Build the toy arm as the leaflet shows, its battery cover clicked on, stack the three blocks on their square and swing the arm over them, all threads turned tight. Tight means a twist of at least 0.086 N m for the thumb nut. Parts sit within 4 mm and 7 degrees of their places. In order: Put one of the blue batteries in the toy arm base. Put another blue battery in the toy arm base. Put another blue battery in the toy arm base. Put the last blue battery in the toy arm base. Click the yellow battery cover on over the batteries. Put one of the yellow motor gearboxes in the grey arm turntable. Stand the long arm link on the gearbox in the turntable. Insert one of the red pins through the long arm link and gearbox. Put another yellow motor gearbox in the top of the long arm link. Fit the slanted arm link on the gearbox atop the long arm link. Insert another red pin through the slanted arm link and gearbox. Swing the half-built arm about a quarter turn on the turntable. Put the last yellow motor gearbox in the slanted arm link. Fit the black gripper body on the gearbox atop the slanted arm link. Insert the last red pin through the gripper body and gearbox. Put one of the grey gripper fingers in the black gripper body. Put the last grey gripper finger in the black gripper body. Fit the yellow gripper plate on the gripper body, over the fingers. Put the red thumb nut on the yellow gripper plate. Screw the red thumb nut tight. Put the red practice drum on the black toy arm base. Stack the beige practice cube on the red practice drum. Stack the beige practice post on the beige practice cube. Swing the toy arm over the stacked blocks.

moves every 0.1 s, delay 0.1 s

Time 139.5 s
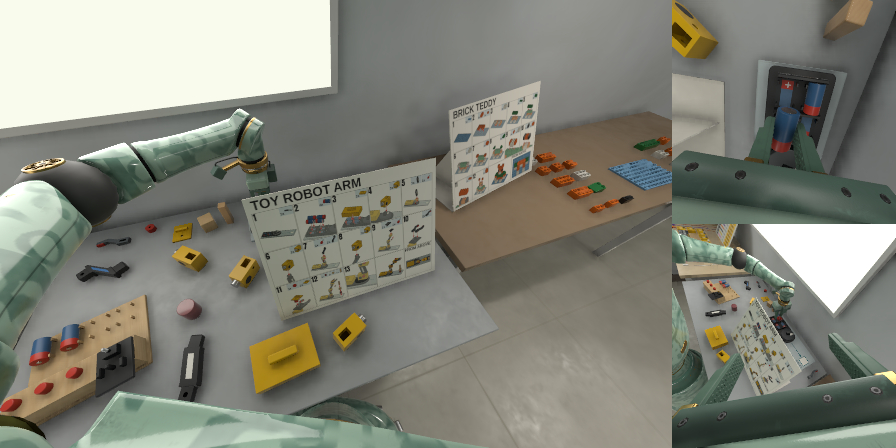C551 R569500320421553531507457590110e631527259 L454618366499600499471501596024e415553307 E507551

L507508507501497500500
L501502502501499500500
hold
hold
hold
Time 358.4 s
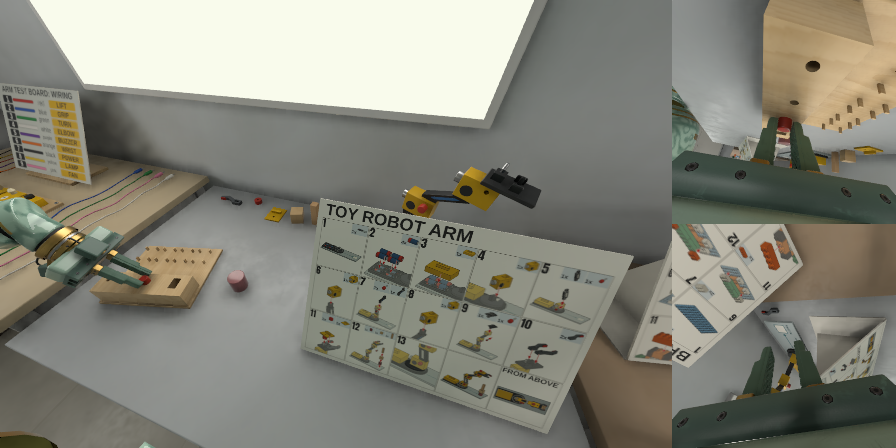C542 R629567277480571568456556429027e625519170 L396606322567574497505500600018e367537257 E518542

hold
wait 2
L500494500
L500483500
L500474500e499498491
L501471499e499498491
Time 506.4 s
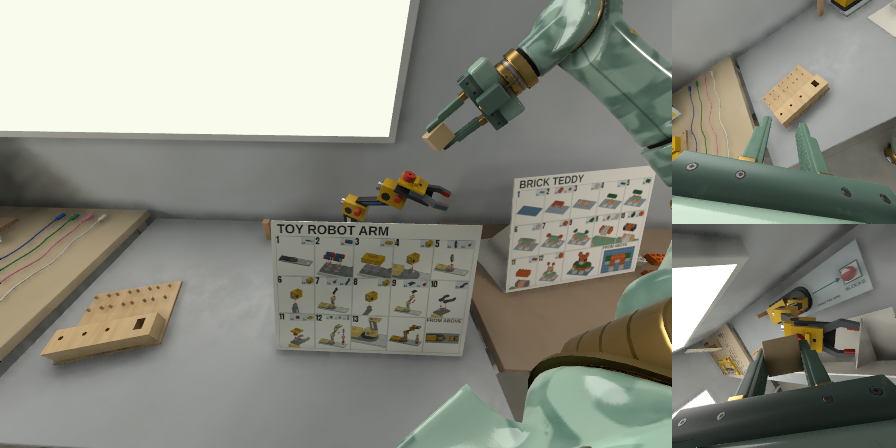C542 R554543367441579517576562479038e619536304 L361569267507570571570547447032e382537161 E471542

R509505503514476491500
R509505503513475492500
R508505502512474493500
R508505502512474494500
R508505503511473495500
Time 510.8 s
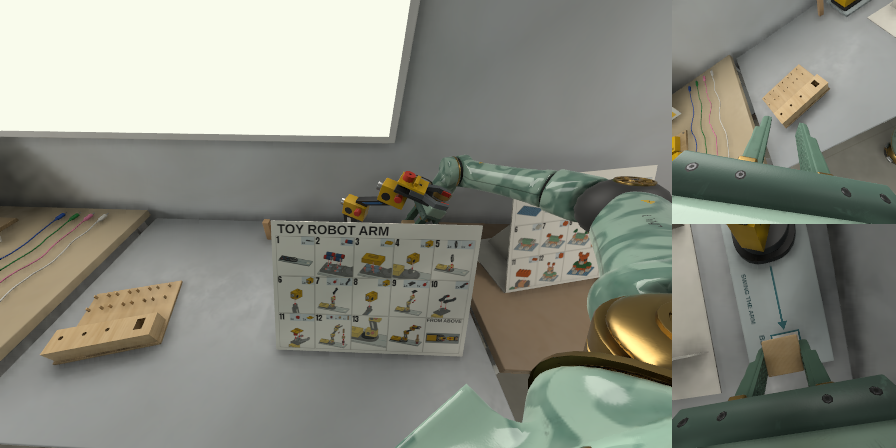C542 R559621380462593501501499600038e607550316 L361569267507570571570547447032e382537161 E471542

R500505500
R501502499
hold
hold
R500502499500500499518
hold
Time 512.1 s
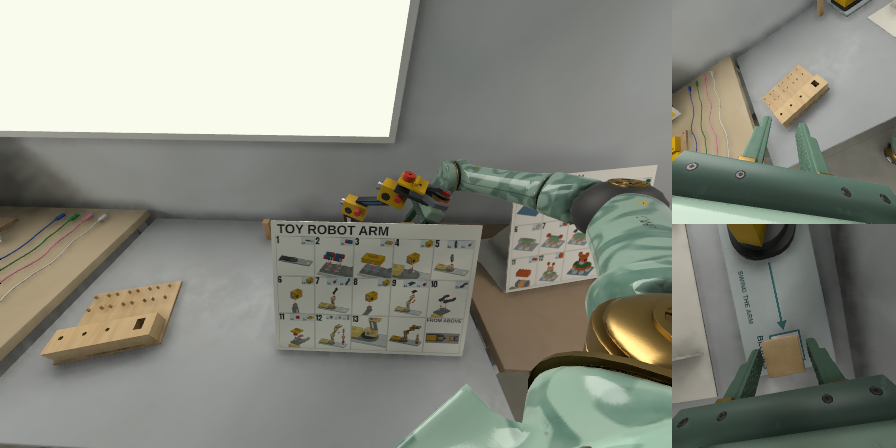C542 R559622380463593501501499600056e607551316 L361569267507570571570547447032e382537161 E471542

R511468500
R510465500
R506458500
R503451501
R501448500
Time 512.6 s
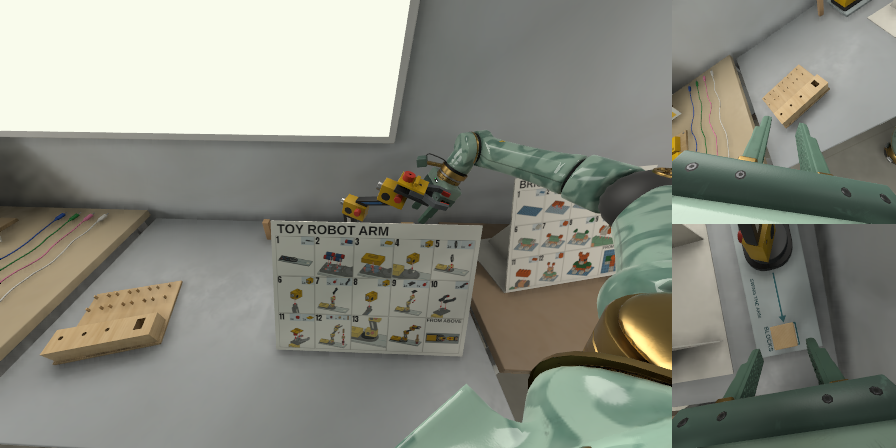C542 R563602381463593502501499600056e611545313 L361569267507570571570547447032e382537161 E471542

R500447500
R500446500
R499446501e495483505
R499447501e492483507
R499446501
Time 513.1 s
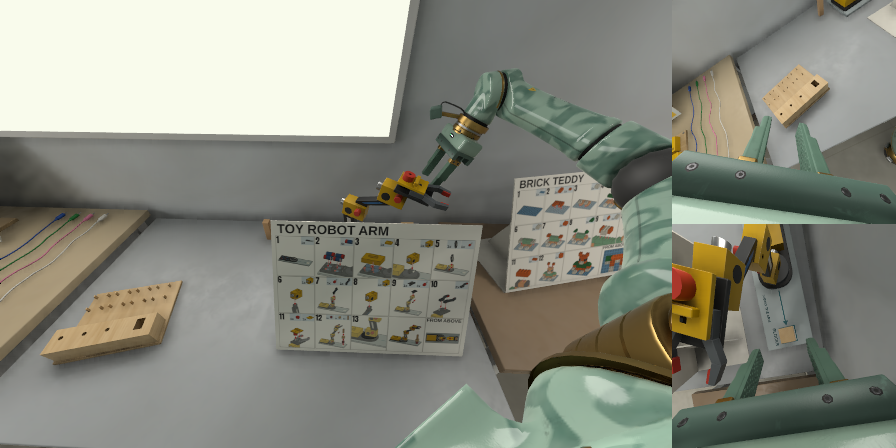C542 R564573381462593502501499600056e611538313 L361569267507570571570547447032e382537161 E471542

R499448500
R499452500
R499461500
R499473500
R500486500
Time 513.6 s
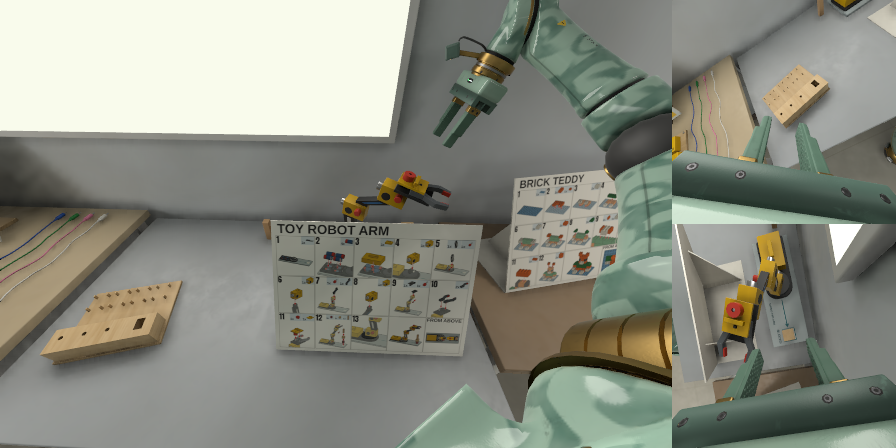C542 R564547381462593501500499600056e605529318 L361569267507570571570547447032e382537161 E471542

hold
R500500500500501500500
hold
hold
hold
B502504498
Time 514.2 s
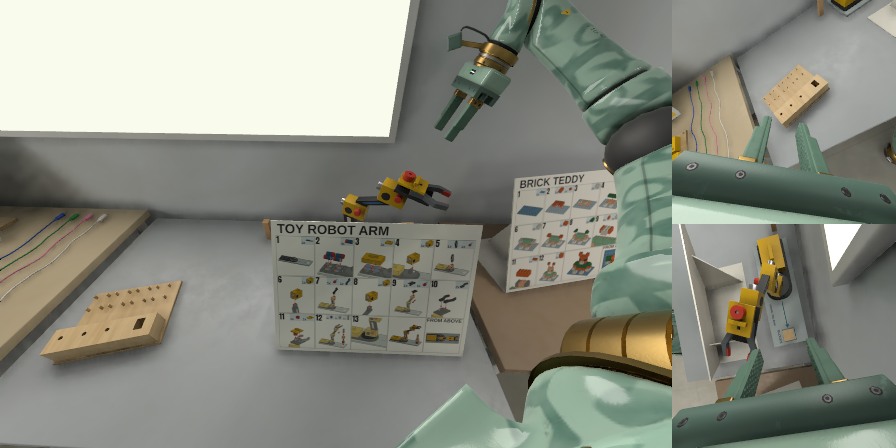C542 R563545381462593501501499600056e604527318 L361569267507570571570547447032e382537161 E471542

B507512495
B512520491
B516527489
B520533486
B523537484
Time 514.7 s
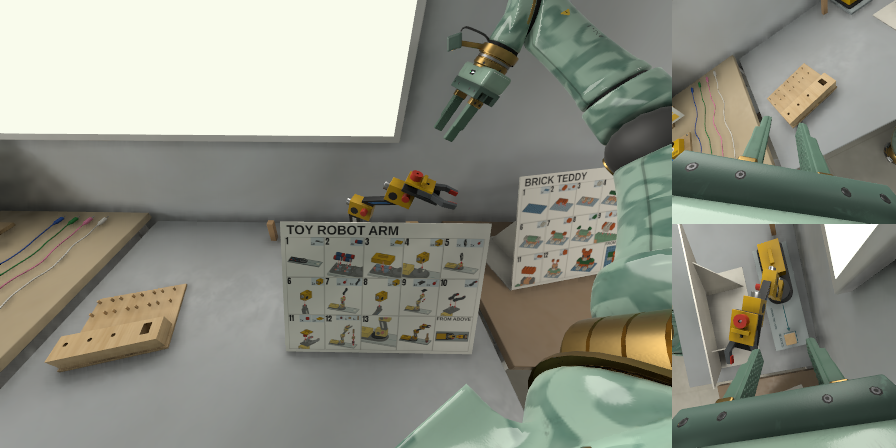C542 R563545381462593501501499600056e603527318 L361569267507570571570547447032e382537161 E471542

B525541483
B525541483
B525541483
B523537485
B520533486
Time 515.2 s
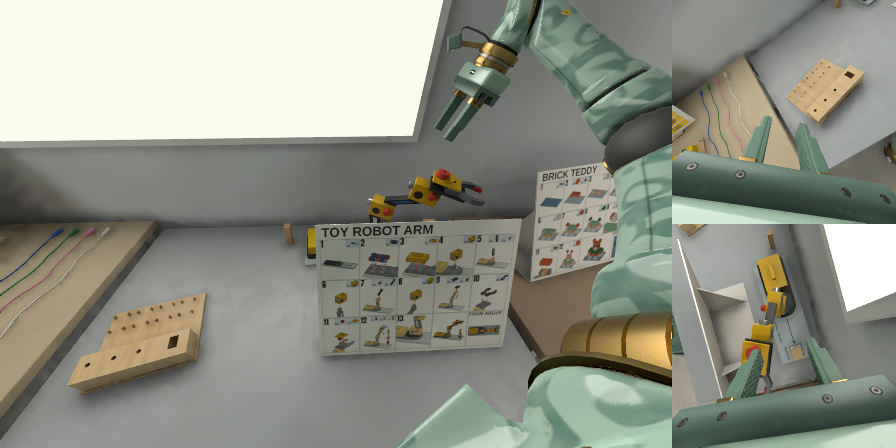C542 R563545381462593501501499600056e604527318 L361569267507570571571547447032e383537161 E471542

B516527488
B512519492
B507512496
hold
hold
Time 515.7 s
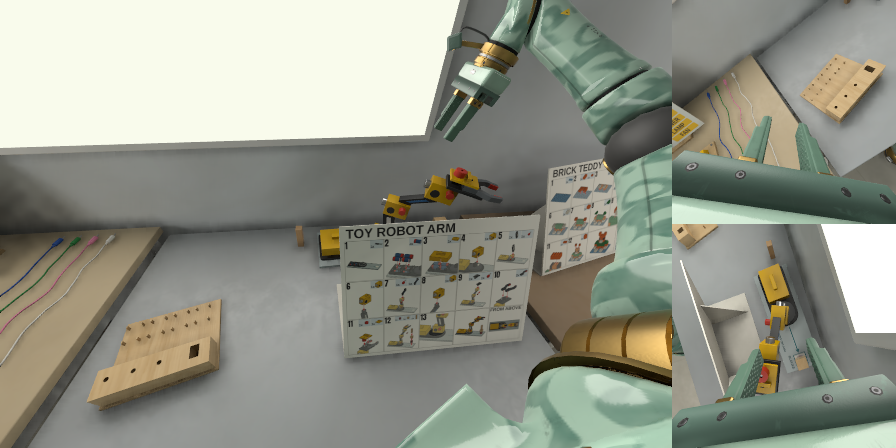C542 R564545381463593501501499600056e604527318 L361569267507570571571547447032e383537161 E471542

hold
hold
hold
hold
hold
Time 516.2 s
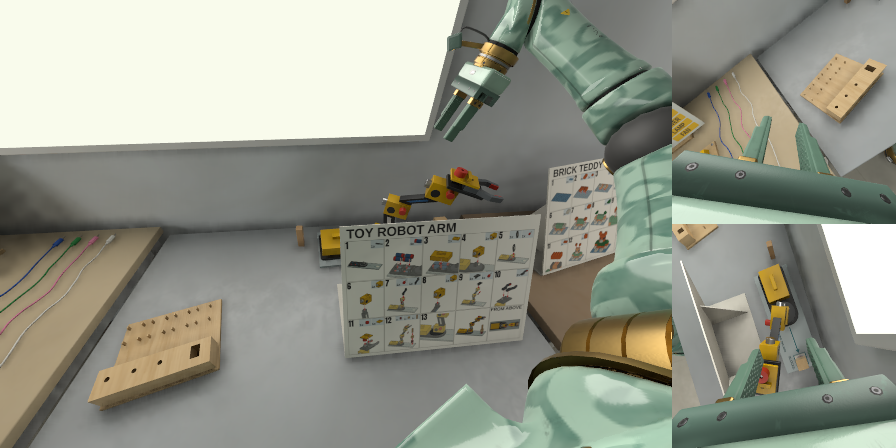C542 R563545381462593501501499600056e604527318 L361569267507570571570547447032e382537161 E471542

hold
hold
hold
Re501494498 Le501500500
Re502490496
R500499499e502489496
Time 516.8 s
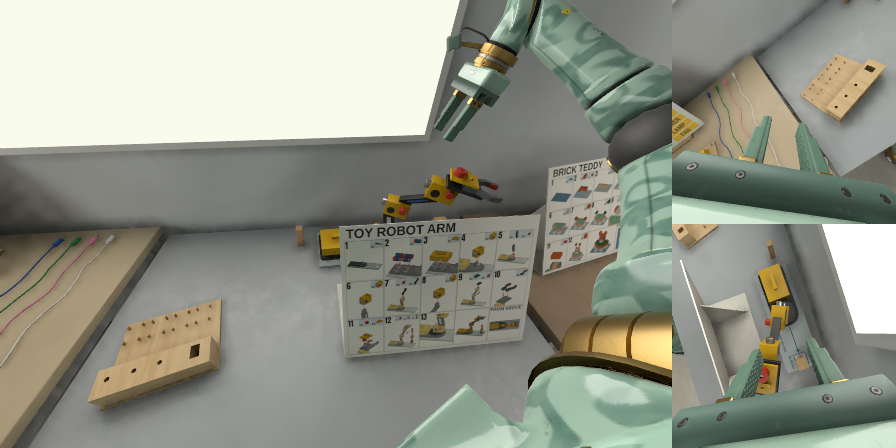C542 R563545381463593501501499600056e604526318 L361569267507570571570547447032e382537161 E471542

Re502490496
Re501490497
Re501489496
R500500499500499500500e500487496
Re500486495
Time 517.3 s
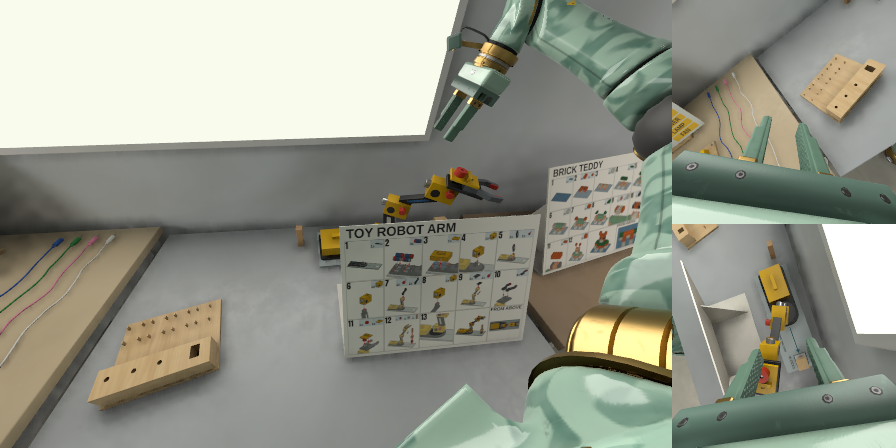C542 R563545381462593502501499600056e605520315 L361569267507570571570547447032e382537161 E471542

Re499487497
Re498485496
R500500499e498487497
Re499492498
hold
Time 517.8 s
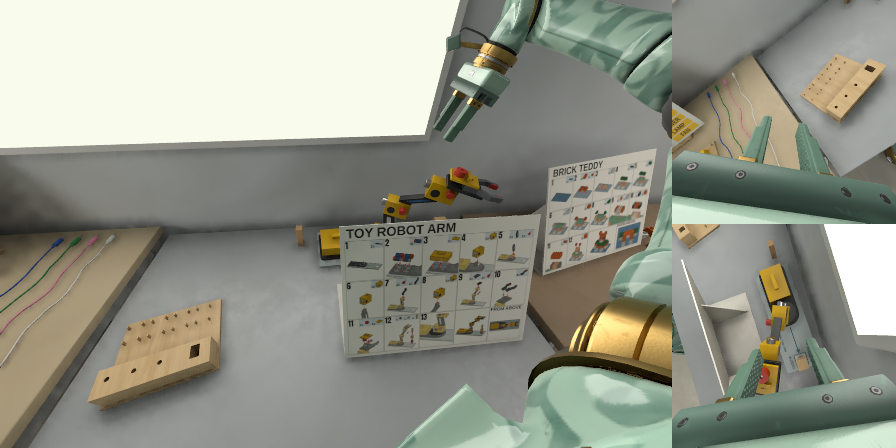C542 R564545381462593502501499600056e604513313 L361569267507570571570547447032e382537161 E471542

R500500500
hold
hold
R490507498500505500500
R478516497500510500500e507517501
R469523496500514500500e507524504
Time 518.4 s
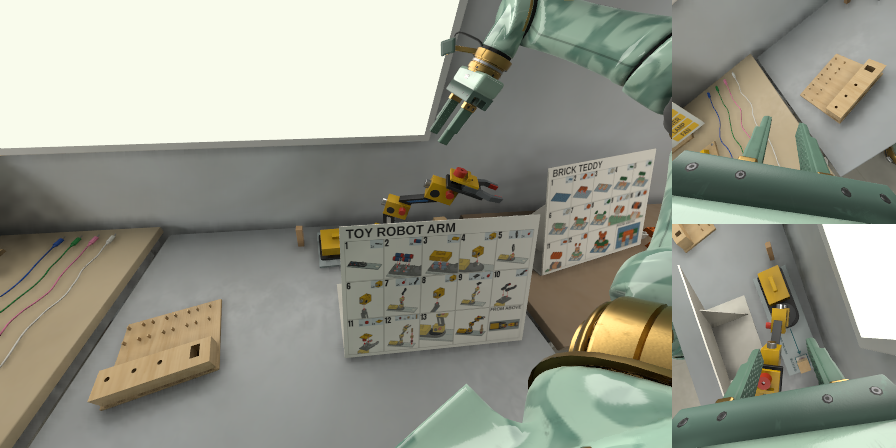C542 R560548380462593503506499600056e605513313 L361569267507570571570547447032e382537161 E471542

R464526496500517500500e504520504
R461528496501518500500e500514505
R460528495501518500500
R460528495501518501500
R460528495501517501500
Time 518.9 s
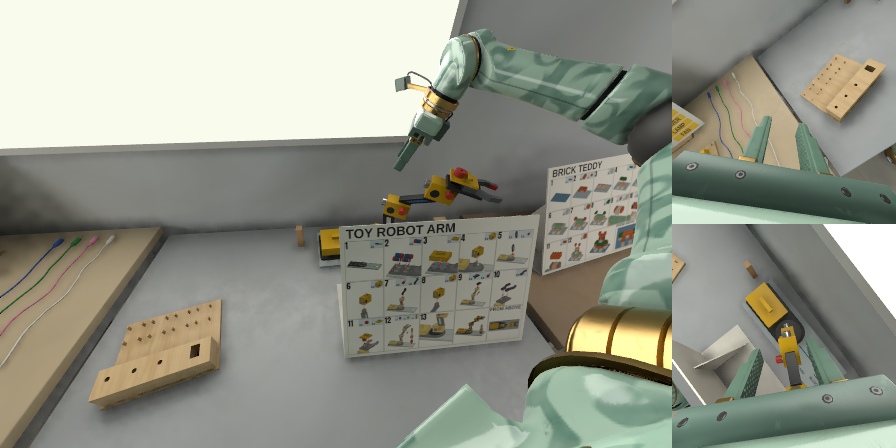C542 R539563378466593515538499593056e605522316 L361569267507570571570547447032e382537161 E471542

R461529495501517501500
R460529495500518501500
R460529495500518501500
R460529495501517500500e470498516
R460529495501518500500e465497518
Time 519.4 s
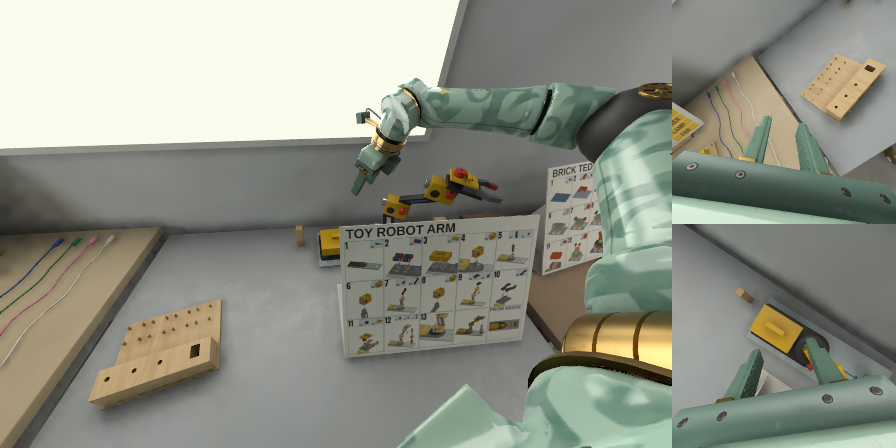C542 R517579376472593525566499575056e595523323 L361569267507570571570547447032e382537161 E471542

R460529495500518500500
R461529495500517501500
R461529494501518501500
R461529494501518500500
R461529495500517500500
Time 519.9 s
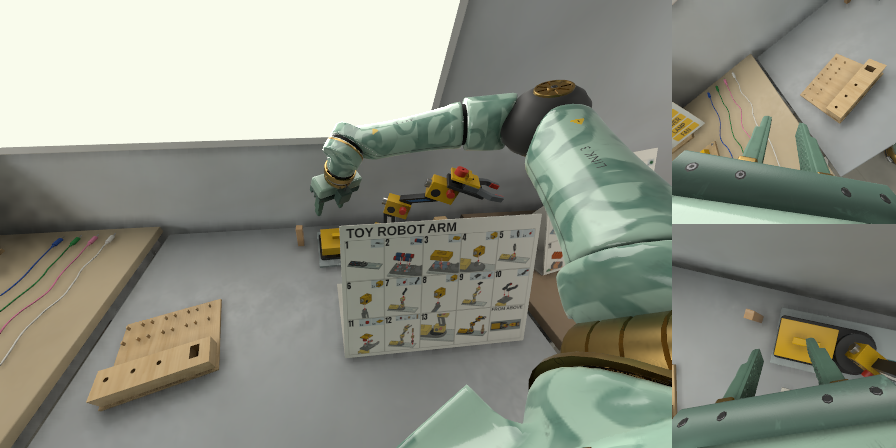C542 R496595373482593533588499548056e573524331 L361568267506570571570547447032e382537161 E471542

R462528495500517500500
R465526494501516500500
R473520495501513500500
R482514497501509500500
R491507498
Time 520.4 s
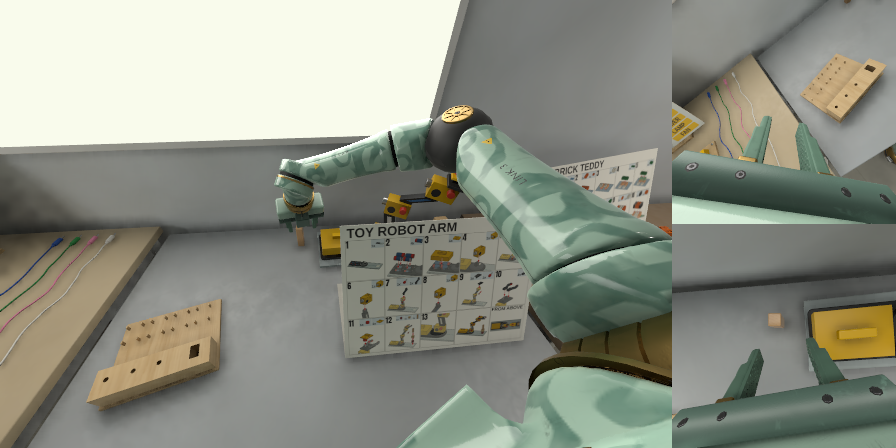C542 R478608371493593537598499522056e549532334 L361568267507570571571547447032e383537161 E471542

R497502499500501500500
hold
hold
R500501507500496501490
R499503514500492501500
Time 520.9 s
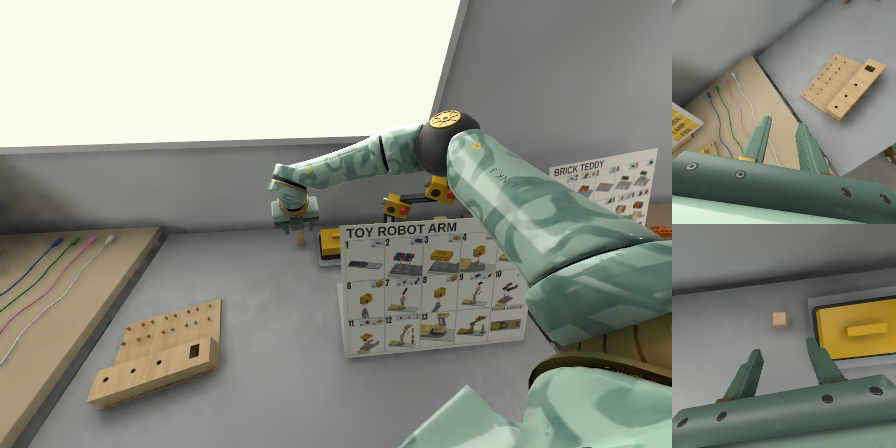C542 R476610371493593537598499520056e545533333 L361568267507570571570547447032e382537161 E471542

R498506517500491501500
R498509517500491502500
R498516514500494501500
R498522512
R497521509
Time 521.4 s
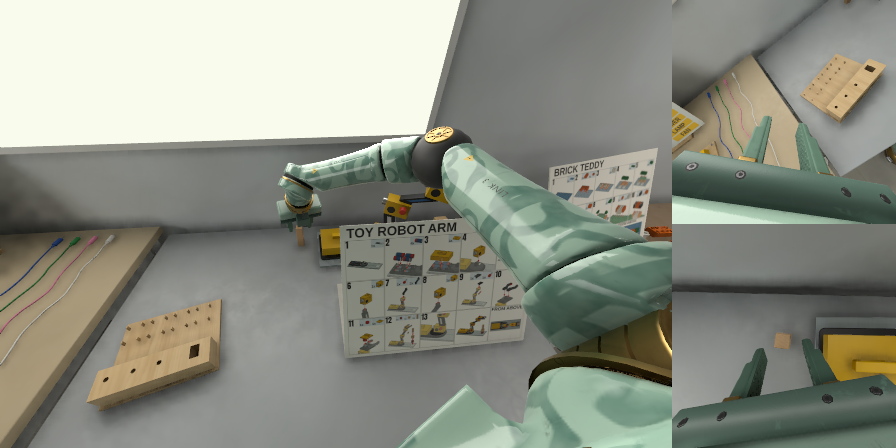C542 R475616380487593535594501534046e545539334 L361568267507570571570547447032e382537161 E471542

R497517507
R498514505
R499512504
R500506502
R500502500
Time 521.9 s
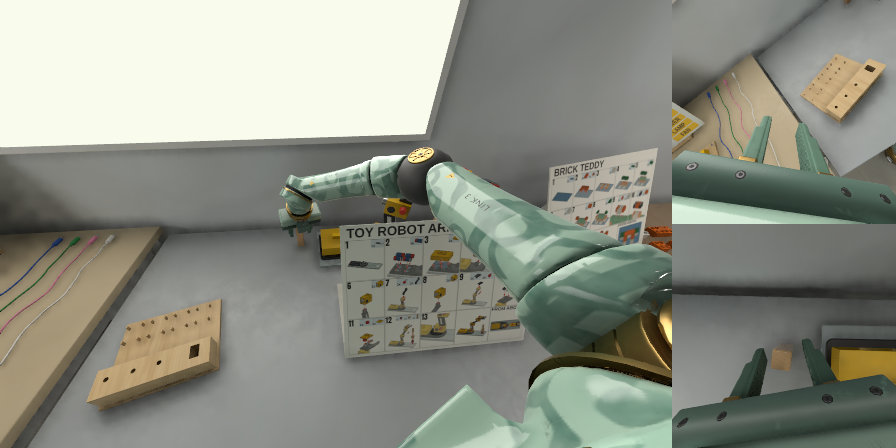C542 R473624384487592536594501534046e540547332 L361568267507570571570547447032e382537161 E471542

hold
hold
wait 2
R500499500500503500500
R500499499500506500500
R500499499500506500500
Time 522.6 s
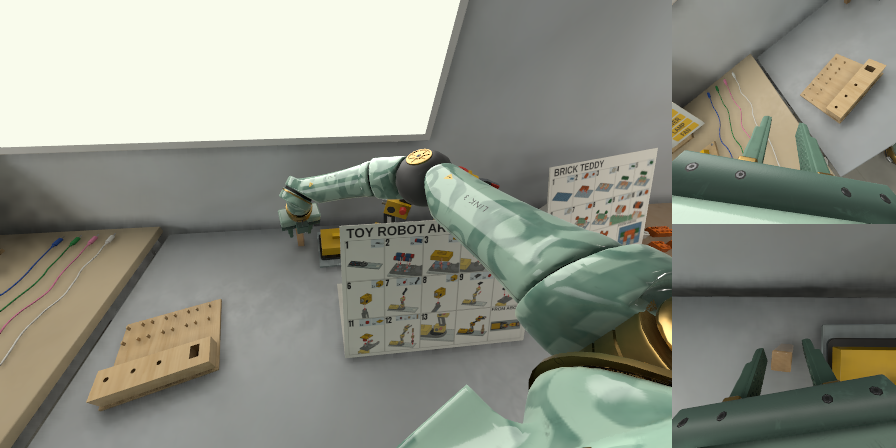C542 R473625384488592536595501531046e539547332 L361568267507570571570547447032e382537161 E471542

R501499499500506500500
R501499499500507500500
R500499499500507500500
R500500499500507500500
R500500499500507500500
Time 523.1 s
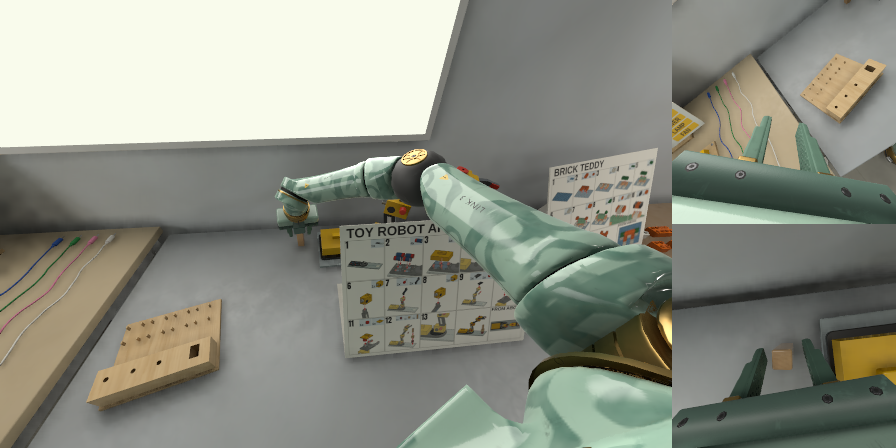C542 R473624383492592537598501519046e537547332 L361568267507570571570547447032e382537161 E471542

R501499499500506500500
R501499499500506500500
R500499499500507500500
R500500499500507500500
R501500499500506499500
